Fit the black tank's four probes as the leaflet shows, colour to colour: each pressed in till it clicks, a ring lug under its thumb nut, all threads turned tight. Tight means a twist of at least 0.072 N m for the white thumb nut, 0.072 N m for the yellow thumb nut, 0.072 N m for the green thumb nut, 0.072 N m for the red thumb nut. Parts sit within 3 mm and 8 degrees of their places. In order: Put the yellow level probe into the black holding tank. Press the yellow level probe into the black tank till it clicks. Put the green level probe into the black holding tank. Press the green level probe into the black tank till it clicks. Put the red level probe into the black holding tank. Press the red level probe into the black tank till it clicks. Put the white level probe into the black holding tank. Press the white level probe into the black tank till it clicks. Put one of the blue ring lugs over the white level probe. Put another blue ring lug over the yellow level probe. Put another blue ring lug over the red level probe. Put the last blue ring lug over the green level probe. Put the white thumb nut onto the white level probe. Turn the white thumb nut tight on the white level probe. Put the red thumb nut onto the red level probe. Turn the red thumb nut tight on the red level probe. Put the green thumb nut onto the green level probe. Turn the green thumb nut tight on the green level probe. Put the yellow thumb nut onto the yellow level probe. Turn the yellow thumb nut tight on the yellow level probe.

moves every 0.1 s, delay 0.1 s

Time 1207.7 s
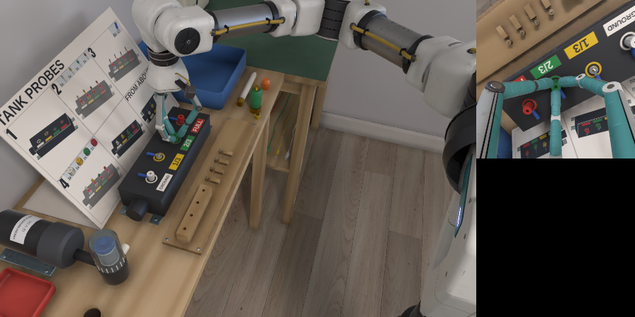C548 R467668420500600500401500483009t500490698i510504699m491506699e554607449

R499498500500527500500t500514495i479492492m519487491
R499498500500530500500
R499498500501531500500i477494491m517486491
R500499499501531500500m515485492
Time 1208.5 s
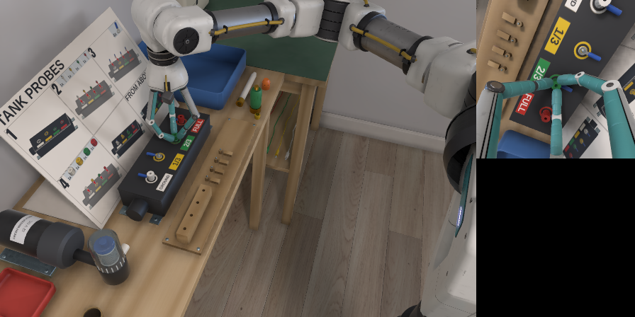C548 R467668421500600500410500544009t500489698i513502699m493506698e553608449

R500499498500532501500i473498491m512484493
R500499499500530501500t500515494i474500491m512482492
R501499500501522500500m513480491
Ri476503492m513479491
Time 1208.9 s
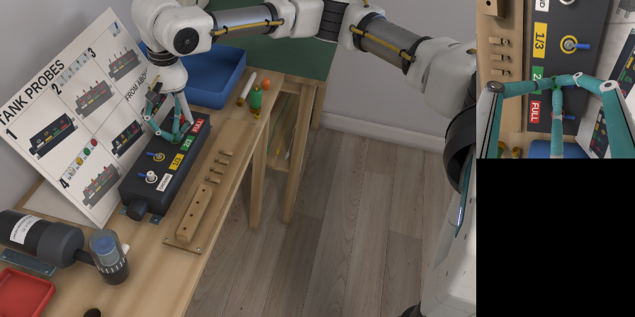C548 R467668420500600500431500572008t500490698i510500699m493508699e553609449

Rt501514495i475504492m512477491
hold
Rt501514495i475506492m511476491
hold
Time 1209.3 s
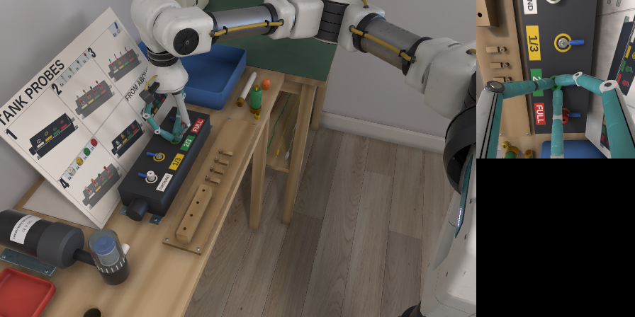C548 R467668420500600500436500576008t500490698i510500699m493508699e553609449

Rt500507498i489500497m507490496
Rt500501500i500499500m501500500
Rt500499500i501501500m499500500
Rt500499500i501502500m498500500
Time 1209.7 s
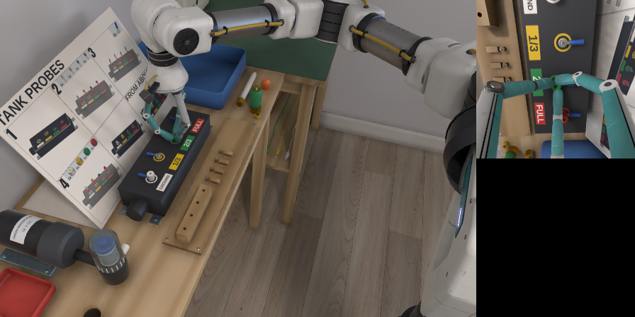C548 R467667420500600500436500577011t500488699i512498699m494509699e553609449

Rt500498500i500503500m497500500
Ri500503500m497501500
Rt500499499
Ri500503499
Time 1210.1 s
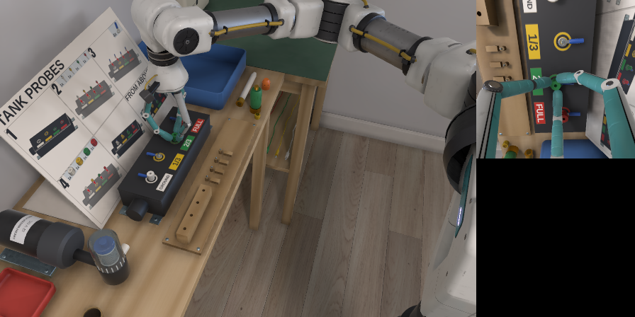C548 R467668421500600500436500577015t500486699i514500699m490509699e553609449

R501498498500489500500i499502499
R500498497500471500500
R500498497500454500500e499496500
R500498497500443500500t500501500
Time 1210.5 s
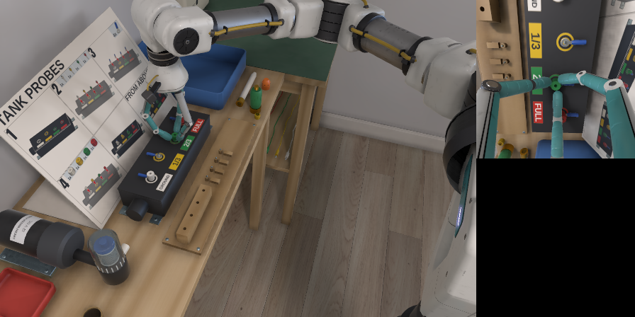C548 R467667420500600500424500565016t500486698i514503698m489510699e553609449

R501498498500439500500t500501501i501501501m499500500
R501498498500438500500t500499501i501503501m498499500
R500499499500448500500t500498501i500504501m497499500
R500499499500467500500t500498501
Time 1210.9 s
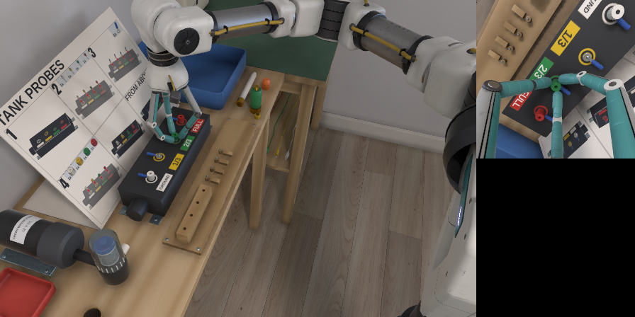C548 R467667420500600500400500503017t500486699i515505699m488509699e553608449

Ri500502500
R500499498500495500500t500499500i500502500m499499500
hold
hold
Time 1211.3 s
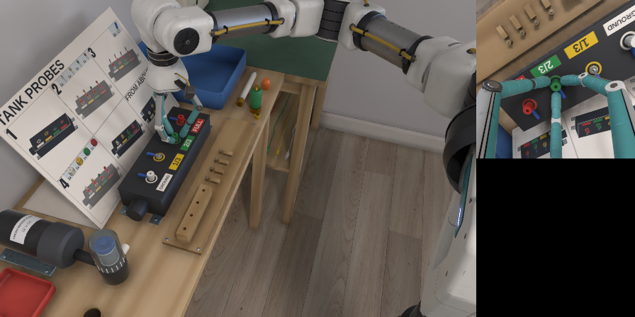C548 R467668420500600500402500482019t500484699i514508699m486508699e553608449

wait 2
Rt500504500i496498500m504498500
hold
Rt500504500i496498500
Rt500504500i496497500m504498500
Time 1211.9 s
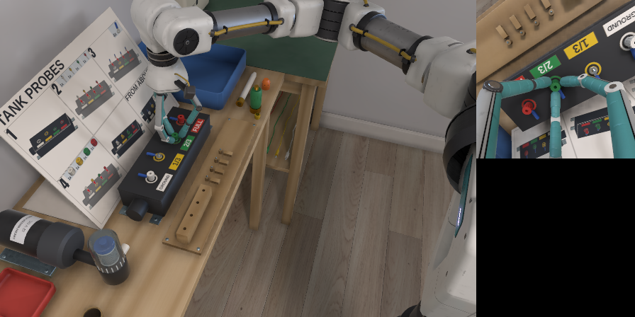C548 R467668420500600500402500482013t500487699i511507699m489507699e553608449

Rt500499500i500499500m501500500
Rt500505498i492495497m508495497
R501499499t500512495i485491493m515491493
Rt500516494i479488491m520488491
R501498500500505500500i481489491
R500498500500515500500e502498501
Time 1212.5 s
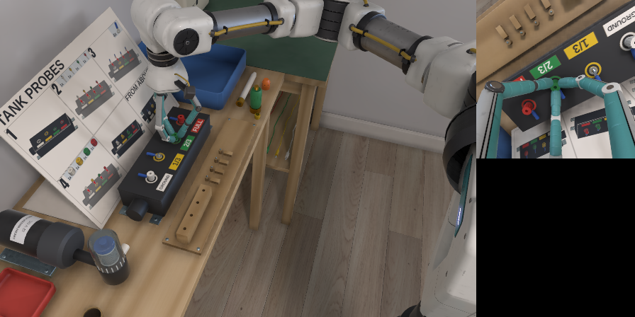C548 R467668420500600500401500483009t500489698i508506699m491506699e553608449

R500498501500524500500i482488491
R500498500500529500500i482488491
R500498500500530500500i481489491m517487492
R501498500500531500500
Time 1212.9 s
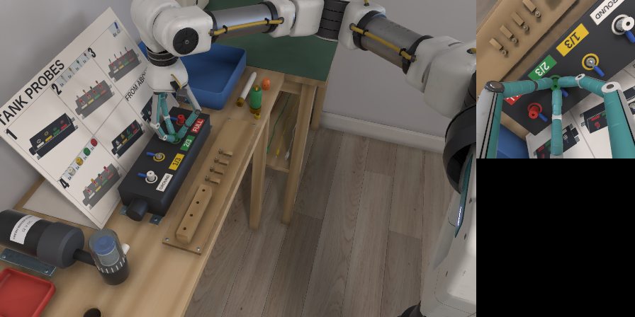C548 R467668420500600500401500512008t500489698i510504699m493507699e553608449

R501498499500531500500i478491491m513485492
R501498499501531500500
R501498499501531500500i477494491m510483493
R501498499501531500500
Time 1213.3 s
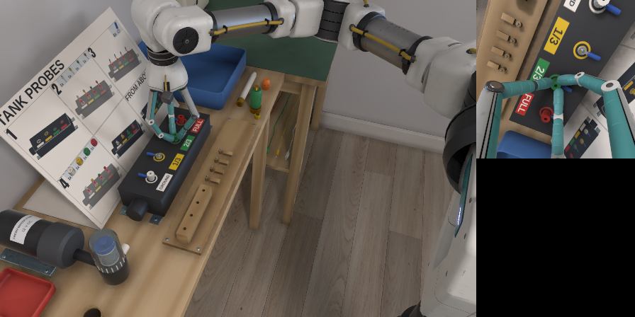C548 R467668421500600500411500545009t500489698i512502699m495508698e553609449

R501498498500531500500i475497491m509481493e502499501
R501498499500531500500
R501498499500526500500i474499491
Ri475501491m511480492
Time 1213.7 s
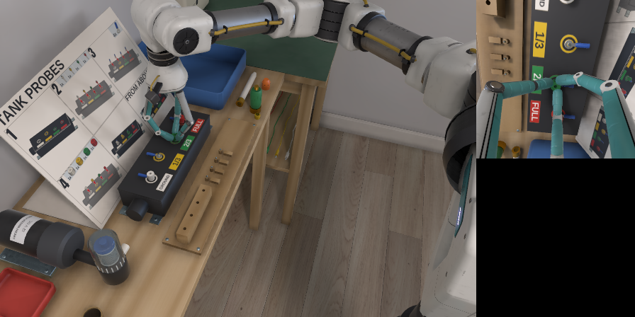C548 R467668420500600500431500572008t500489698i511500699m494508698e553608449

R501498500500508500500
Rt501514495i474503491m510478492
Rt501514495i474504491m509477492
hold
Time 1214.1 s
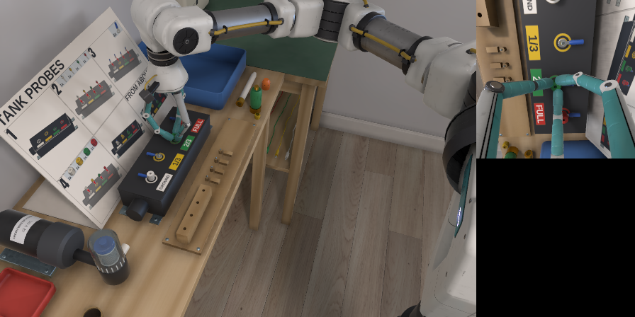C548 R467668420500600500436500577008t500489698i511500699m493508698e553608449

Rt501511496i483497494m511488494
Rt500504499i493501498m503494498
Rt500499500i500501500m499500500
Rt500499500i501502500m498500500
Rt500498500i501502500m497500500
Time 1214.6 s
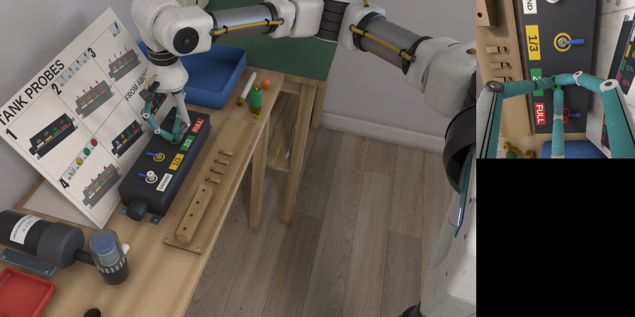C548 R467668420500600500436500577011t500488699i513499699m493509699e553608449

Rt500498500i501503500m497501500
Rt500496500i502503500m496502500
Ri501503500
Rt500499500
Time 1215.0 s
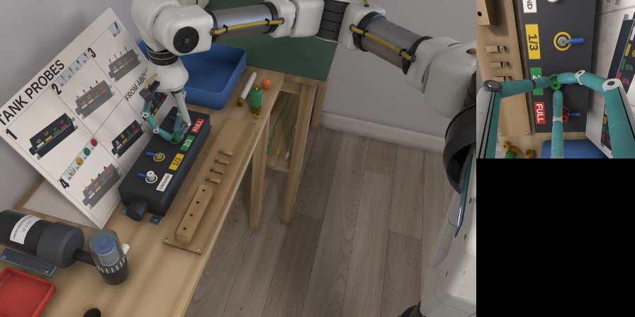C548 R467667421500600500436500577018t500484699i515502699m489510699e553608449

Ri501503500m498500500
R501498498500501500500t500499500i501504500m497499500
R500493497500506500500i501504501m497499501
R500488497501513500500t500498501i500503501m497499501
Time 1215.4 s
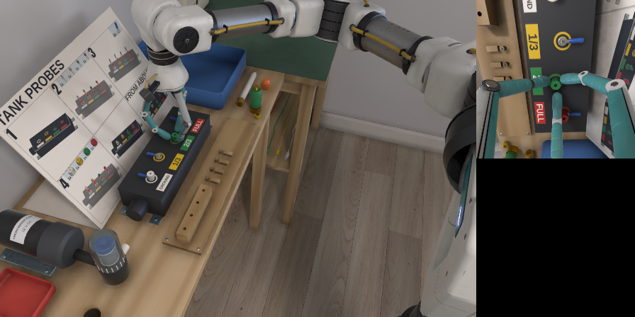C548 R467667421500600500437501578022t500483699i516507699m486510699e553608449

R500483497501525500500i500502500
R501482497500534500500
R501484498500536501500
R501487498500532500500
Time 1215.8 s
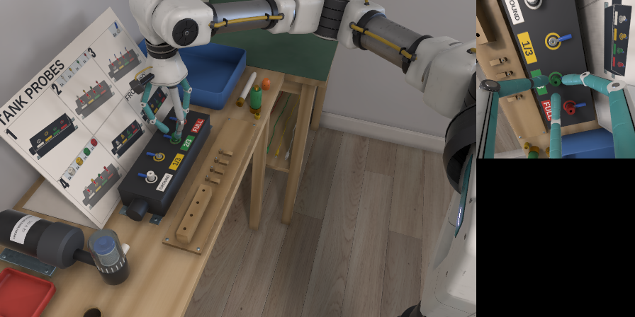C548 R467662420500600500465500594024t500482700i516509699m484509699e553607449

R501492499500521500500
R500495498500511500500
hold
hold
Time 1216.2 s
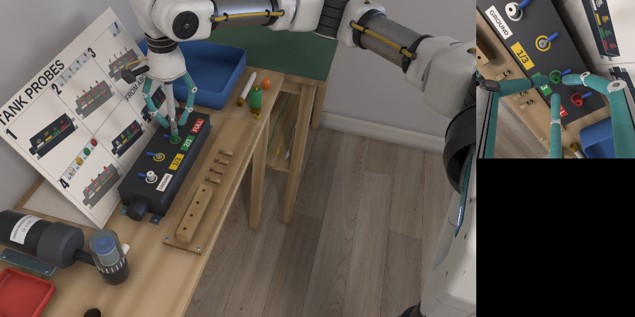C548 R467660420500600500483500598024t500482700i516509699m484509699e552606449

hold
R514500507500499500500i499500500
R528502516500498500500e528501515
R546504528500496500500e547501523
R556505535500495500500e560500526
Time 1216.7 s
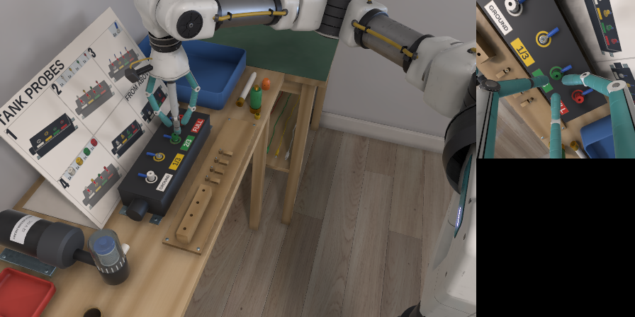C548 R472661423500600500482500598023t500482700i515509699m484509699e560606453

R563506539500495500500
R566506540500495500500
R566506540500494499500
R566506539500494499500
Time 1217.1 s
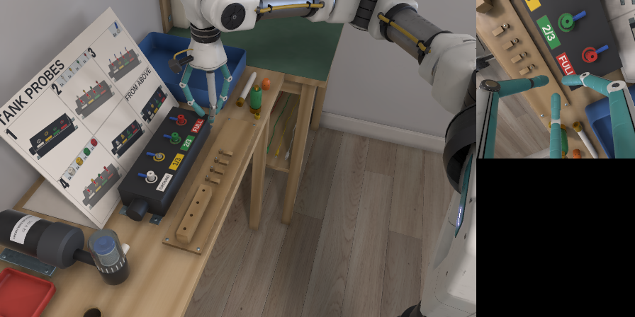C548 R492663436499600500476500597023t500482700i515509699m484509699e583607460

R564505538500494499500
R560506536500495499500
R544507532
R528510526500498500500
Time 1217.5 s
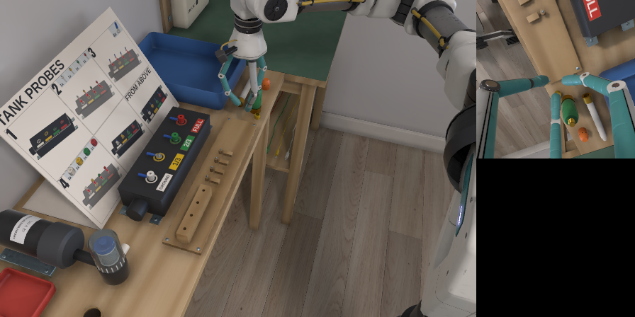C548 R512666449500600500470500595023t500482700i515509699m484509699e604606462

R513508517
R505505508
hold
R500499499501500499500
